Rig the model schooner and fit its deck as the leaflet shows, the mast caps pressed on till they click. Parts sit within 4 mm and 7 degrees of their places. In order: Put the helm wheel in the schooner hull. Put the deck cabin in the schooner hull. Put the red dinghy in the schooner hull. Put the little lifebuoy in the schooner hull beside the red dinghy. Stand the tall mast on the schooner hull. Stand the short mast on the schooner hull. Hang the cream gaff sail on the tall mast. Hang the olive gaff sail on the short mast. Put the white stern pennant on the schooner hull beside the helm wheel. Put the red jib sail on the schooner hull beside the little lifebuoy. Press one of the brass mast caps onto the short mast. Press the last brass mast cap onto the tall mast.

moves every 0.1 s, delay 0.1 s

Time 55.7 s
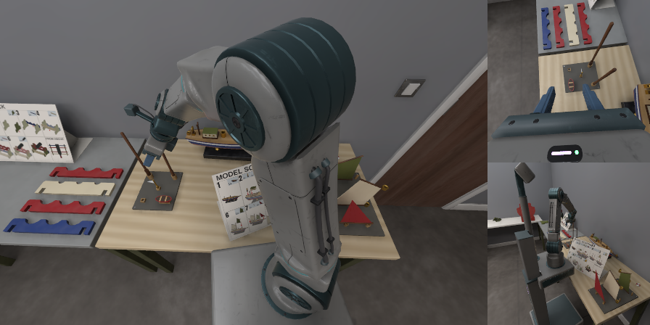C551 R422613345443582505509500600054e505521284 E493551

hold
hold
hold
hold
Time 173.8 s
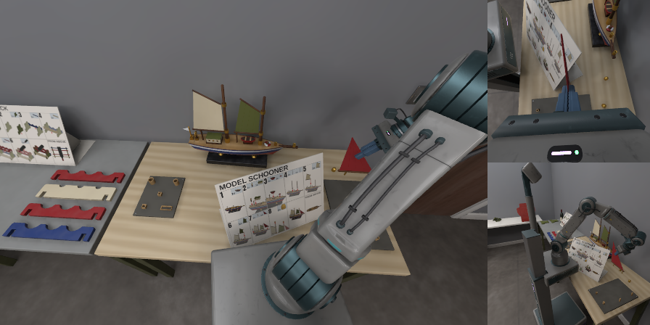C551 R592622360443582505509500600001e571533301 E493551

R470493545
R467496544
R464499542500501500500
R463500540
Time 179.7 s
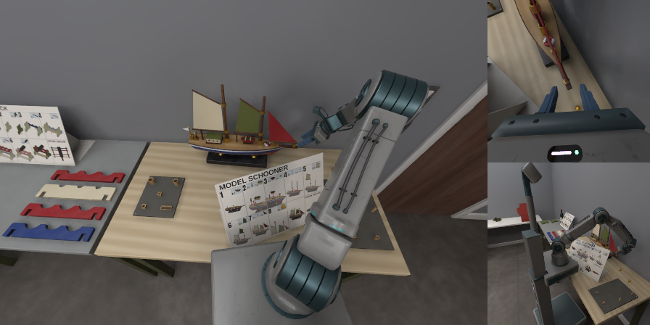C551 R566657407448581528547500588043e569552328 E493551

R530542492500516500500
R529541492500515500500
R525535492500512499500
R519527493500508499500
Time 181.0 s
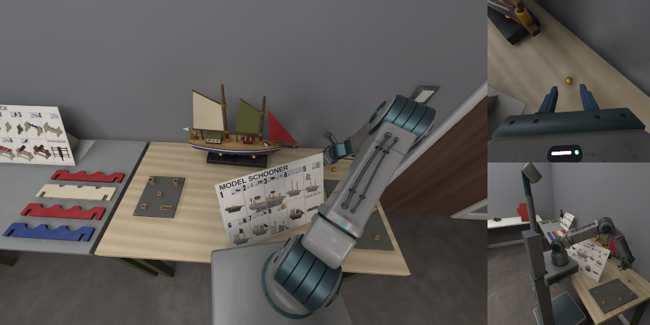C551 R584682402458581541570500571043e584566329 E493551

R492517508
R492518508
R492517508
R492516508
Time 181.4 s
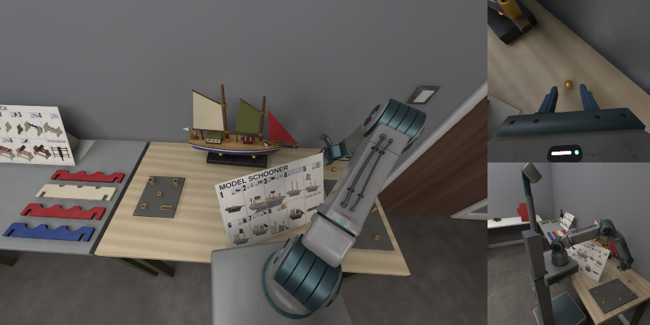C551 R581689405458581541570500572043e584571332 E493551

R493513506
R495509504
R497505502
hold
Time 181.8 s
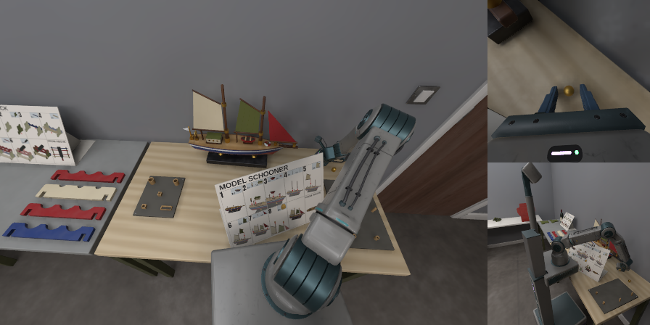C551 R578694407458581541570500571043e584576335 E493551

hold
R500500500500500500485
hold
hold
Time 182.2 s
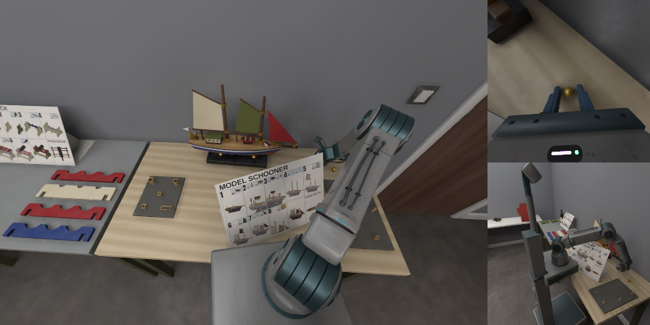C551 R578695407458581541570500571028e584576335 E493551

hold
R500500500500500500472
hold
hold
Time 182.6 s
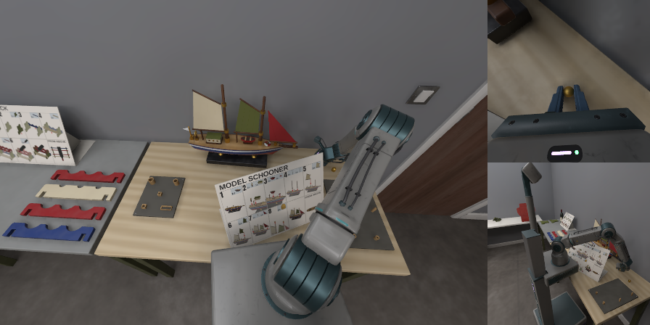C551 R578695407458581541570500571020e584576335 E493551

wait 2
R499496500
R499492500
R500486500
R500483500
R500483500
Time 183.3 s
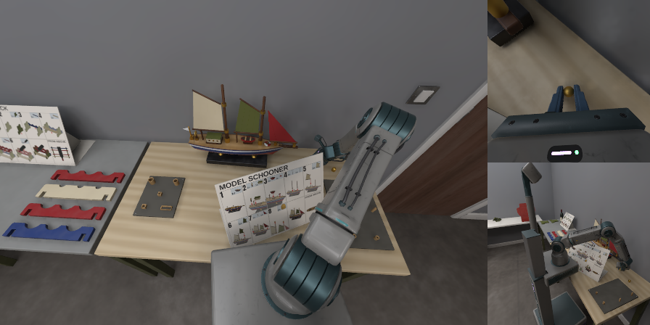C551 R578691407458581541570500571020e583574334 E493551

R500487500
R500493500
R500498500
hold
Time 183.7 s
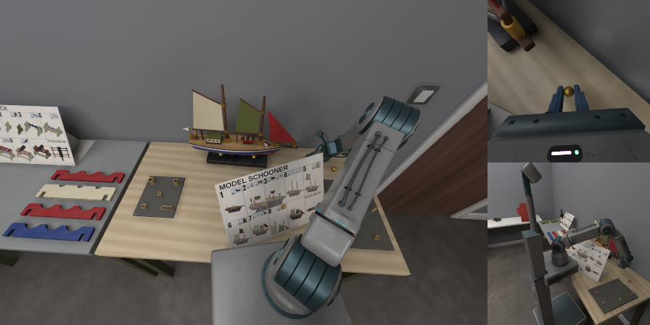C551 R578686407458581541570500571020e581569333 E493551

hold
R499491500
R496480501500501500500
R493467502500502500500
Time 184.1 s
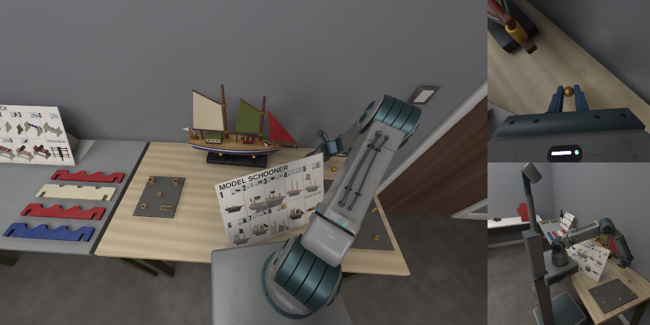C551 R577682408459581541570500571020e579566332 E493551

R490458502500502500500
R489451502500502500500
R488448502500502500500
R489447503500502500500
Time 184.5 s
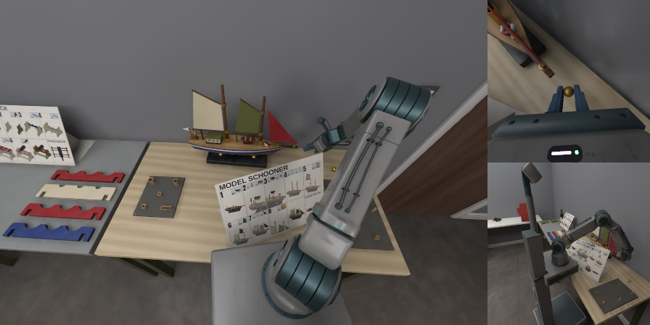C551 R573665408460581542572500569020e573556329 E493551

R489448503500503500500e479469481
R488448502500503500500
R488447502500503500500
R488447502
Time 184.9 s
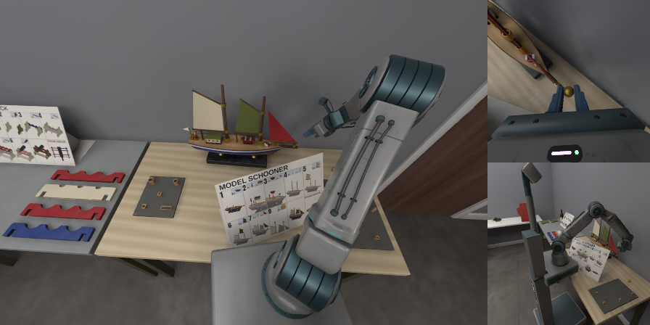C551 R568643409462581544575500566020e564542321 E493551

R488447502500502500500
R489447502500503501500
R488448501500503500500
R485449502500503500500
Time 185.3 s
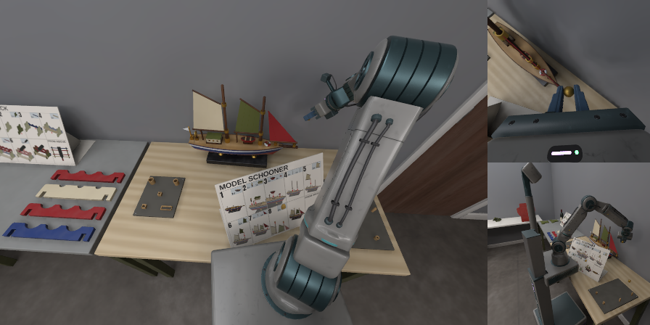C551 R562617410463581545578500563020e552531311 E493551

R482450502500503500500
R475454502500503500500
R467460502500503500500
R458469501500503500500
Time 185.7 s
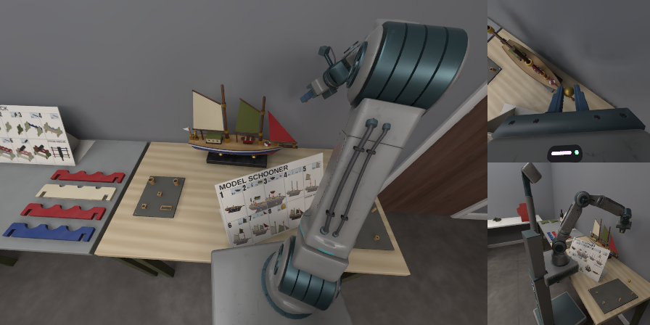C551 R554599410465581547580500560020e546526305 E493551

R452478500500502500500
R449488497500502500500
R449495495500502500500
R454499494500502501500
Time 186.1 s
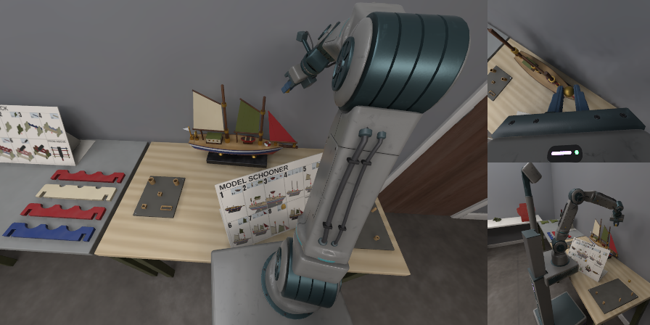C551 R531591409467582548583500556020e536522297 E493551

R462502494
R476508496500501500500
R488512498
R495511499
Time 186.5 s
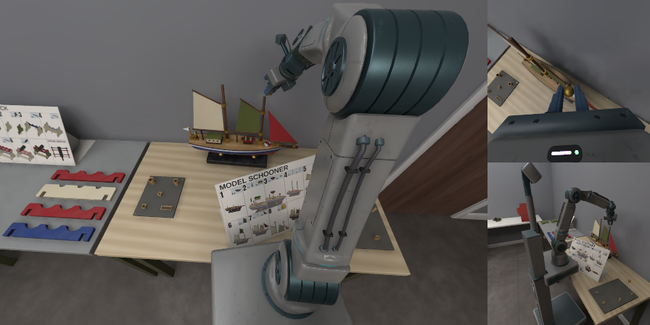C551 R519594408468581548584500555020e532521295 E493551

R499507500
R500504500
hold
hold
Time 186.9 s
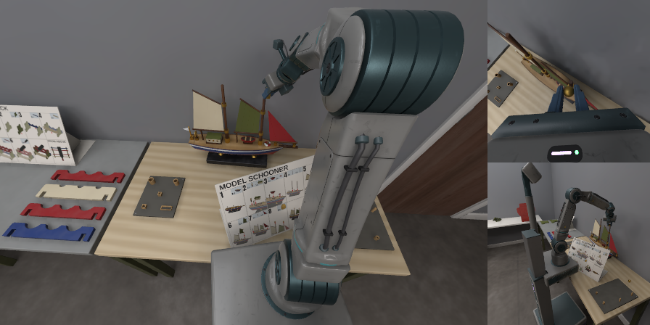C551 R519596408468581548584500555020e532521296 E493551

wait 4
R498501505
R496502511
R495505514
R495506512500500501500
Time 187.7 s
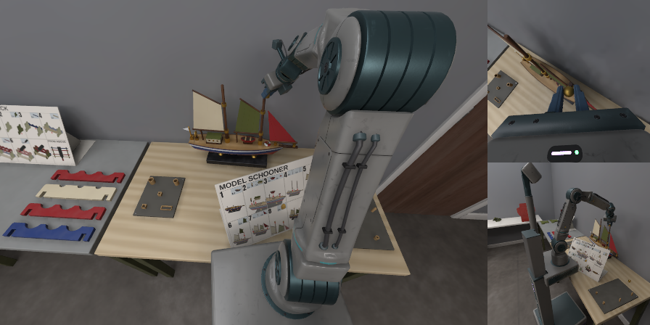C551 R518597410468581548583500555020e532522298 E493551

R496506507
R499505502
R500506500
R500507500
